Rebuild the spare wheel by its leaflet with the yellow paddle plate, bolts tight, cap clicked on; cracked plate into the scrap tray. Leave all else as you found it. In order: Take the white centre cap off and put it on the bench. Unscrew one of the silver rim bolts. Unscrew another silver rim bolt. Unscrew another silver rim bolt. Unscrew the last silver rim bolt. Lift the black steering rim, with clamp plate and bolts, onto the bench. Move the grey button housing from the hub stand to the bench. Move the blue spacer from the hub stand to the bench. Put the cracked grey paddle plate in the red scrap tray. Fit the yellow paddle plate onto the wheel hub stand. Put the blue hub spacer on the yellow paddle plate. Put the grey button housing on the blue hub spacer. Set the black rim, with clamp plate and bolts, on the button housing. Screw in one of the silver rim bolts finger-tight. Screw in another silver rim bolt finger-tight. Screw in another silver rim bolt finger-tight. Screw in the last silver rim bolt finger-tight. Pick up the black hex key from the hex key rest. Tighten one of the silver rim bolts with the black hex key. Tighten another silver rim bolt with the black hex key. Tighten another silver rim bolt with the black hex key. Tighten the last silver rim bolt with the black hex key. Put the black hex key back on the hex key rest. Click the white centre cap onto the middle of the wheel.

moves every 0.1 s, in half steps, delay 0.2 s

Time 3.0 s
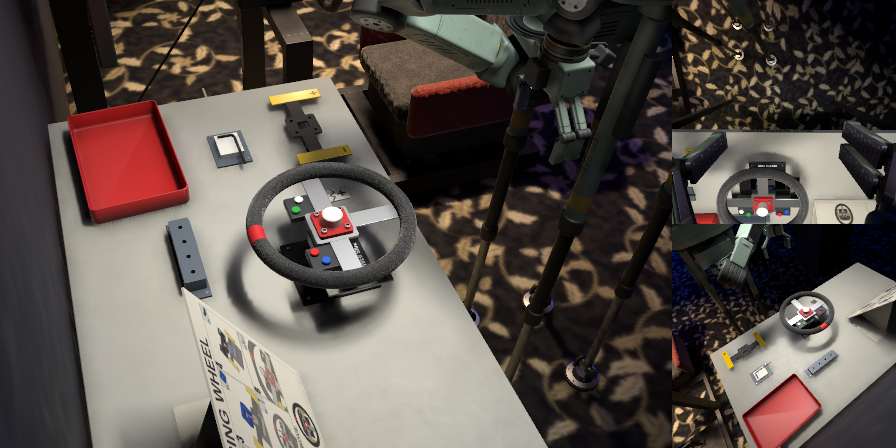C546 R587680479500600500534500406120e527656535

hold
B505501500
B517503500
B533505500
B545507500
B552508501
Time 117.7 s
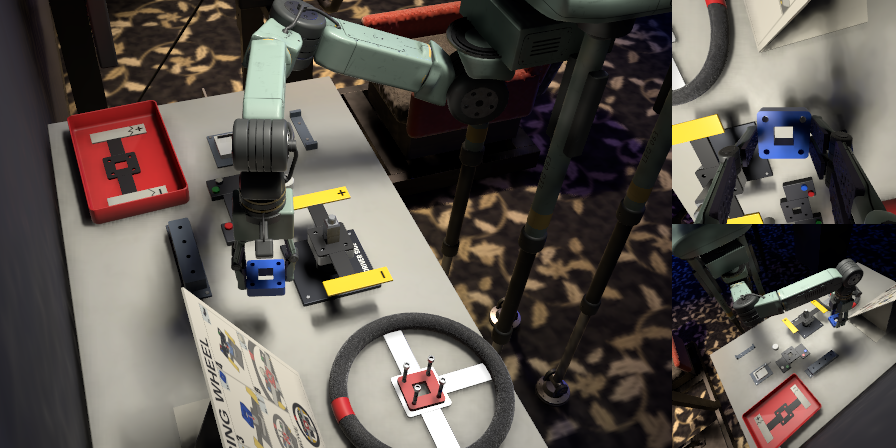C546 R486715441500600500401500489058e489668530

R563472572501482499500
R563472572501482499500
R559474568501482499500
R553486560501484499500
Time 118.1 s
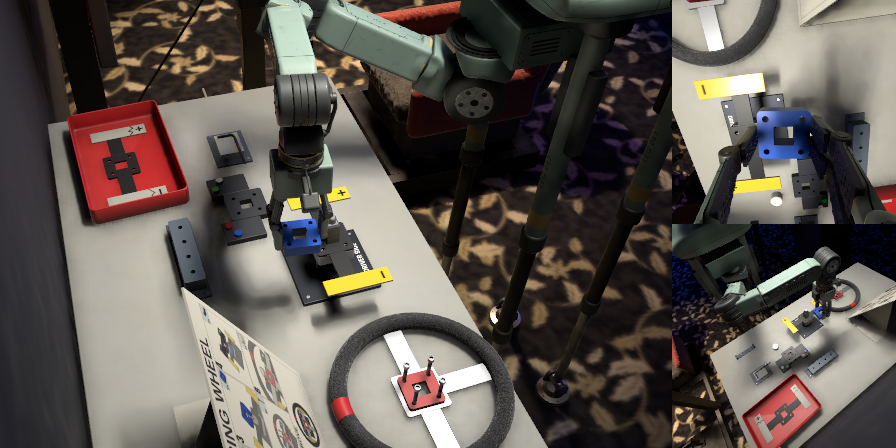C546 R499708456499600499403499475058e491664545

R543502550501488499500
R526522531
R512536513500496497500
R501526501
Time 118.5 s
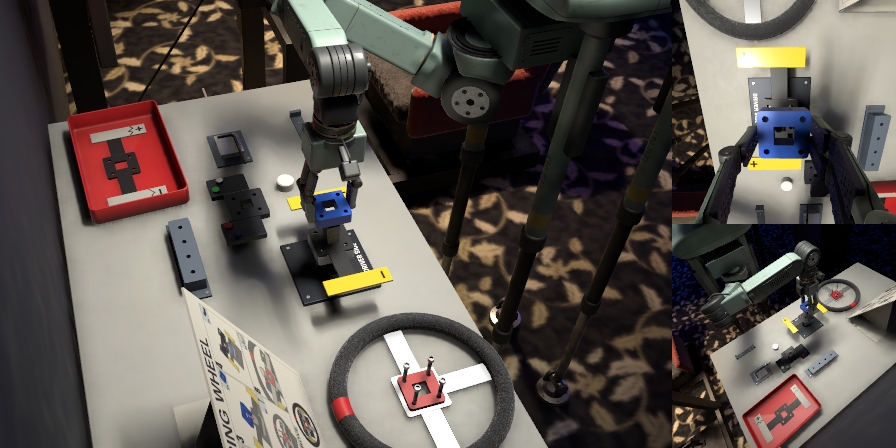C546 R508709467499600500406499467058e491665554

hold
R500500500
hold
hold
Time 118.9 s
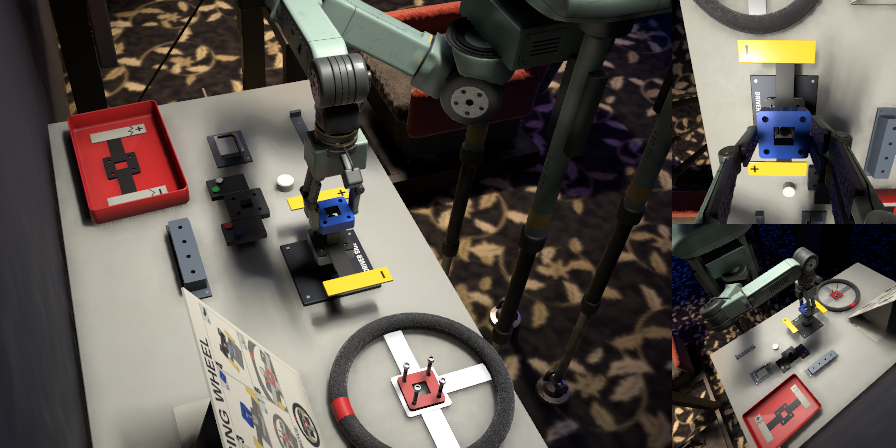C546 R509712467500600500406500466058e491667555

hold
R499502501
R497504503
R499508501
R500510500
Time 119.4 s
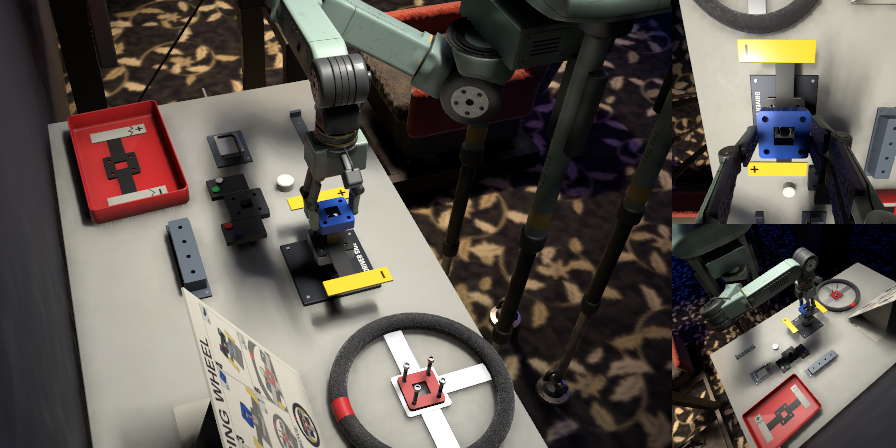C546 R508713467500600500406500466058e490667555

R500512500
R500514500e494514497
R500524500e493518498
R500534500
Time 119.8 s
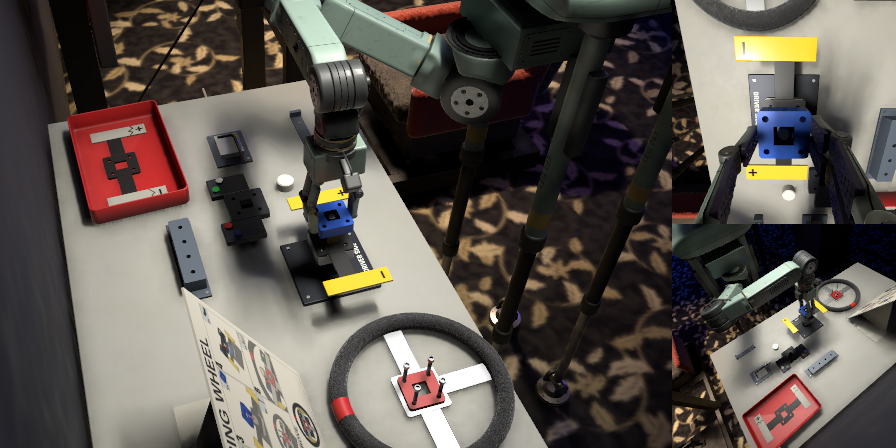C546 R508715467500600500406500466058e490669555

R500538500500502500500
R500534500
R500518500
hold
